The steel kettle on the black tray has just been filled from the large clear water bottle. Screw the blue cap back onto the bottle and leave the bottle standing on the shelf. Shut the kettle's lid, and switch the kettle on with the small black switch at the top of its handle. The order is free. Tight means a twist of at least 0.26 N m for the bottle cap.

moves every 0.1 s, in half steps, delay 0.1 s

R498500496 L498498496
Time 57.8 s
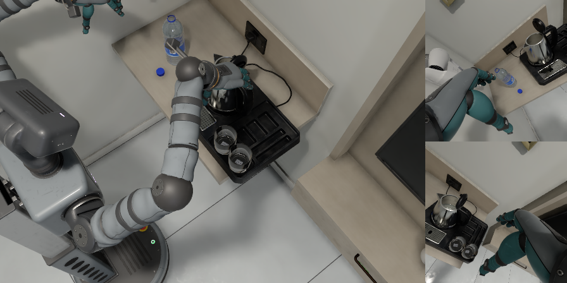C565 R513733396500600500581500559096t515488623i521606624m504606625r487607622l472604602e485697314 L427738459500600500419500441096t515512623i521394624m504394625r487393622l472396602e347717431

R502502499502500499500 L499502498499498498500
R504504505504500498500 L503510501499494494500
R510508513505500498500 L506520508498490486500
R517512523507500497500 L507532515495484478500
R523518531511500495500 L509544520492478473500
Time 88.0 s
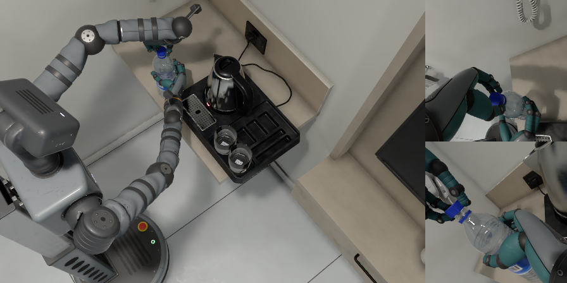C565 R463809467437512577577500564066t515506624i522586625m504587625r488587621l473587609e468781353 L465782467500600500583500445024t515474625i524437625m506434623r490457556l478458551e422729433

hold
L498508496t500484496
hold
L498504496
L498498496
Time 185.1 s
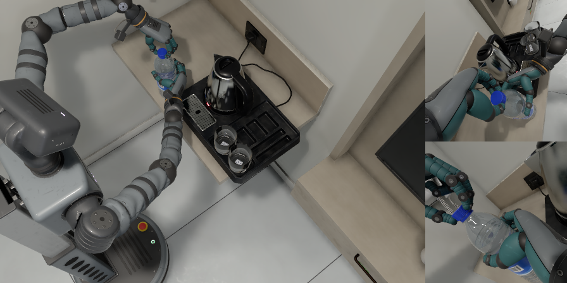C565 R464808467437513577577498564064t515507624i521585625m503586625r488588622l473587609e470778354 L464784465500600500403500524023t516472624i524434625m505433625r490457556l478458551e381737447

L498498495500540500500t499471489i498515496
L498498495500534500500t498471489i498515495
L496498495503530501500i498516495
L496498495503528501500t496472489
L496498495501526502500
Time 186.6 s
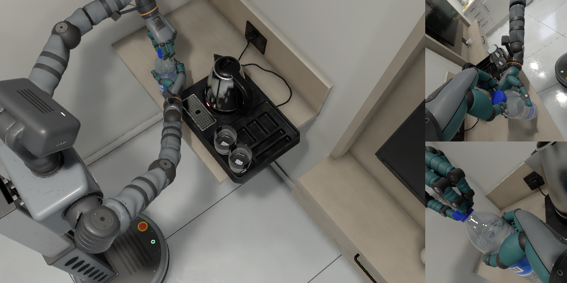C565 R463809467438513577578498563061t516508624i521584625m504585626r487586622l473587609e470779354 L465784465501600500435501576023t519471624i523433625m505434625r490457556l478458551e401739445

hold
Lt496482494i500511497m501509496
Lt498496499i500503499m500502499
Rt501534494m501494499l499498501 Lt500501500i500499500m500499500
Lt499501500i499499500m500499500
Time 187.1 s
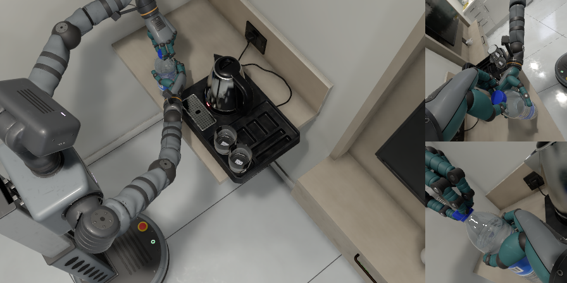C565 R463809467438513577578498563061t516508624i521584625m504585626r487586622l473587609e470779354 L465784465501600500435501576024t519472624i524433625m504434625r490457556l478458551e401739445

Lt499502500i499498500m500498500
Rl500498501 Lt499502500i500498500m500498500
Lt499508500i500493500m501494500r500501502l500501501
Lt498510500i501490500m501490500r500500504l500501504
Lt498508500i501493499m502489499r500501505l500501503
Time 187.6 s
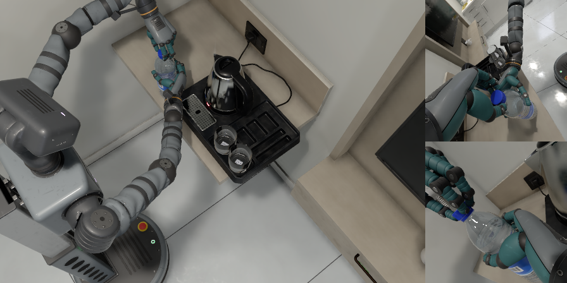C565 R463809467437513577577498564061t516508624i521584625m504585626r487587622l472590609e470778354 L464784465501600500436500577030t518475624i523429626m504430625r490457556l478458551e401739445

Lt498504500i501498500m502494500r500503505l501501505
Lm501500500r500503504l500500503
Lm500503500r500502503l500500503
Rt500533494l501497501 Lt499500500m500503500r500500502l500500502
Lr500500502
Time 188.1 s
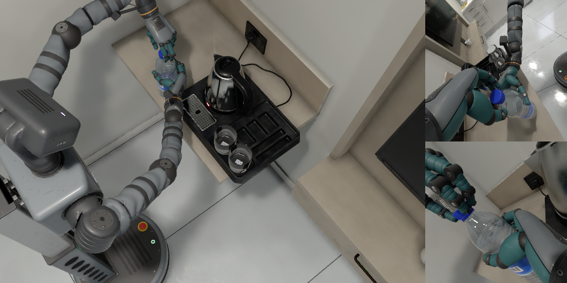C565 R464808467437513577577499564061t516508624i521584625m504585626r487587622l472590609e470778354 L464784465500600500436500577047t516484624i524422625m506420625r490460563l478460557e401739445

Lr500500502
Ll501500501
hold
L498496495t500503500i500497500m500497500l500501501
L498490495l500501501
Rt499522497i500490499m500496499r500497500l501498501 L498480495
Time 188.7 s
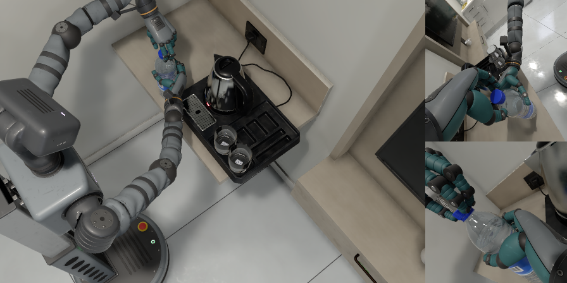C565 R463808467437512576577499564061t515508624i521584625m504585626r487587622l472589609e470778354 L464783465500600500436500577048t515485624i524421626m506421625r490460566l479461559e401739445

Rt500505500i500498500m500499500r500499500l500499500 L498468495
Rt500499500i500501500m500501500r500501500l500501500 L494454492e511476495
Rt500499500i500502500m500502500r500502500l500501500 L486444489e498470496
Rt500501500i500502500m500503500r500503500l500502499 L476438487
Rt501500500i500502500m500503500r500503500l500503499 L469436485
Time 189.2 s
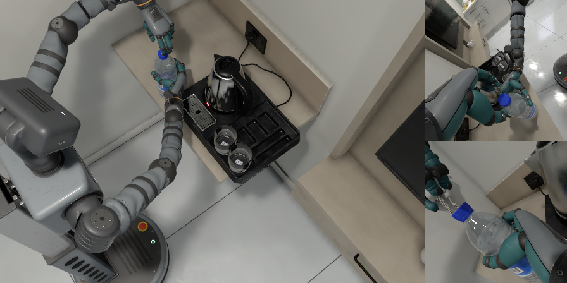C565 R464808467437512576577499564067t515504624i521586625m504587626r487588622l472591609e470778354 L462772465500600500436500577051t515486624i524420626m506420625r490460566l479461560e400734445

Rt500495500i500506500m500507500r500507500l500506498 L469442485
Rt500489500i500511500m500511500r500511500l500510495 L477456488
Rt500486500i500518499m500515500r500514500l500511495 L487474491
Rt500487498i500512499m500513499r500509500 L494490492
Rt500493499i500505500r500507499
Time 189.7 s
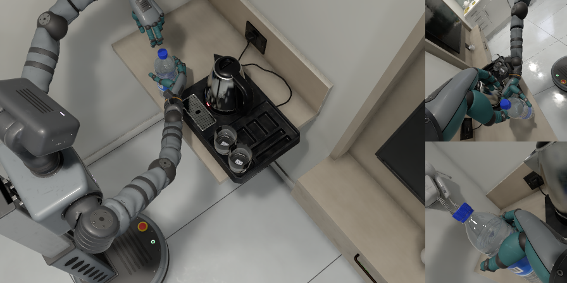C565 R464808467437512576577499564094t515492624i521602625m504601626r487603622l473600605e470778354 L457760463500600500436500577051t515486624i524420626m506420625r490460566l479461560e394729445

Ri500502500
Rm500501500
hold
R500496489
R507496481
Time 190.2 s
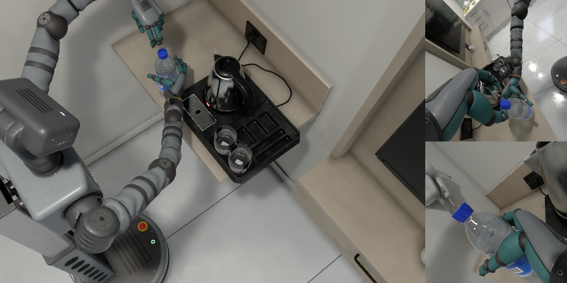C565 R463808467437512576577499564096t515488623i521604625m504606625r487607621l472603603e470778354 L457760463500600500436500577051t515486624i524420626m506420625r490460566l479461560e394729445

R516496473
R524494461
R530492451
R535488442
R535484436
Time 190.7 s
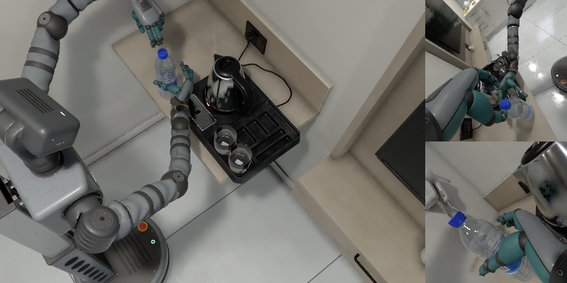C565 R470807458437513577577499564096t515488623i521604625m504606625r487607621l472603603e478780346 L457760463500600500436500577051t515486624i524420626m506420625r490460566l479461560e394729445

R536480433
R531480438
R522486452
R513490470
R502494486
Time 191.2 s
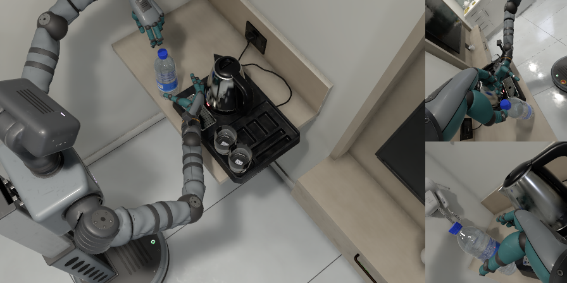C565 R480804444437513577577499564096t515488623i521604625m504606625r487607621l472603603e489781329 L457760463500600500436500577051t515486624i524420626m506420625r490460566l479461560e394729445

hold
L498498496
hold
hold
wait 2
R497498499
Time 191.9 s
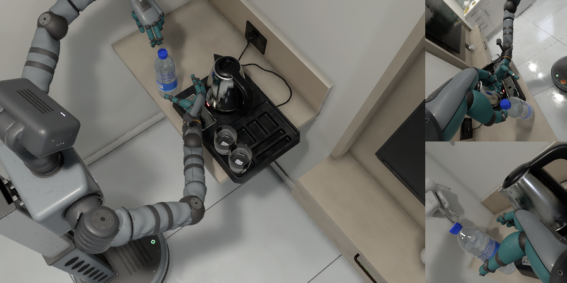C565 R480803443437512576577499564096t515488623i521604625m504606625r487607621l472603603e490780327 L457760463500600500436500577051t515486624i524420626m506420625r490460566l479461560e394729445

hold
hold
hold
hold
hold
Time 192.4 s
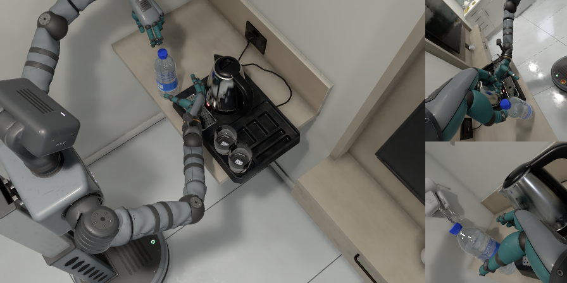C565 R480803443437512576577499564096t515488623i521604625m504606625r487607621l472603603e490780328 L457760463500600500436500577051t515486624i524420626m506420625r490460566l479461560e394729445

hold
hold
hold
hold
hold
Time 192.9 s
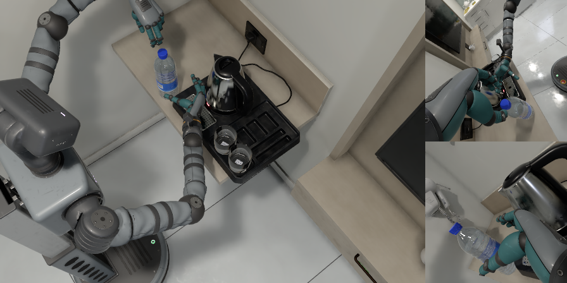C565 R480803443437512576577499564096t515488623i521604625m504606625r487607621l472603603e490780328 L457760463500600500436500577051t515486624i524420626m506420625r490460566l479461560e394729445

done
